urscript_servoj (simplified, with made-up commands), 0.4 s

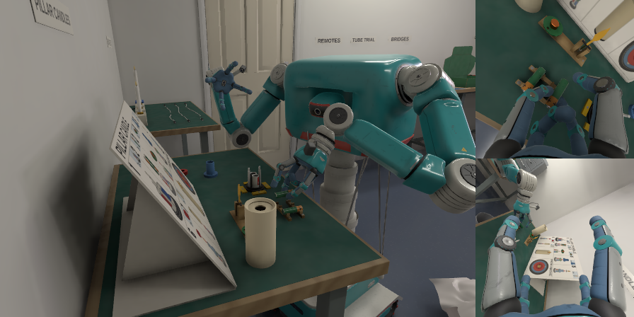R joints 31 22 16 132 88 -79 57, 409 -159 267, 35 93 -7, 90 -32 31, 126, tips 0 -73 123, 72 0 123, 0 72 123, -72 0 123. L joints 39 42 -35 130 -149 94 44, 476 187 41, 63 -13 -77, 72 -27 64, 14, tips 0 44 123, 12 0 125, 0 17 79, -11 0 124. Torso joints 345. Camera 941 646 366, -54 -77 -34, -82 58 -3
right: servoj([0.5392, 0.3895, 0.2764, 2.3011, 1.5333, -1.3833, 0.9917])
right: rq_move(0)
right: set_thumb([0.000, -0.073, 0.123])
right: set_index([0.072, 0.000, 0.123])
right: set_middle([0.000, 0.072, 0.123])
right: set_ring([-0.072, 0.000, 0.123])
left: servoj([0.6788, 0.7410, -0.6079, 2.2699, -2.6064, 1.6363, 0.7685])
left: rq_move(227)
left: set_thumb([0.000, 0.044, 0.123])
left: set_index([0.012, 0.000, 0.125])
left: set_middle([0.000, 0.017, 0.079])
left: set_ring([-0.011, 0.000, 0.124])
set_torso([0.345])

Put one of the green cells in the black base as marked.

left: servoj([0.7198, 0.7425, -0.5786, 2.2875, -2.5585, 1.6885, 0.7757])
left: set_index([0.002, 0.000, 0.120])
left: set_ring([-0.002, 0.000, 0.119])
